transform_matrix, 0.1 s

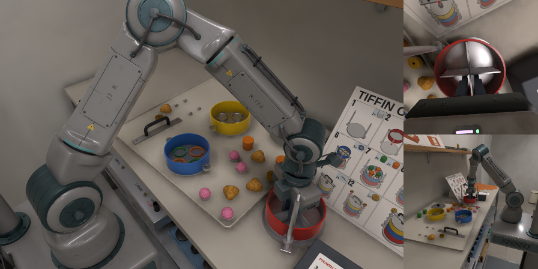R 467 -245 48, 0 0 -100, -28 -96 0, 14. Base. Camera 55 -482 668, 45 62 -64, 79 -62 -5
matrix: 0.960 -0.279 0.001 0.467 -0.279 -0.960 -0.001 -0.245 0.001 0.001 -1.000 0.048; gripper: 0.014
base: 0.000 0.000 0.000

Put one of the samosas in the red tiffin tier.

matrix: 0.960 -0.280 0.001 0.466 -0.280 -0.960 -0.001 -0.244 0.001 0.001 -1.000 0.062
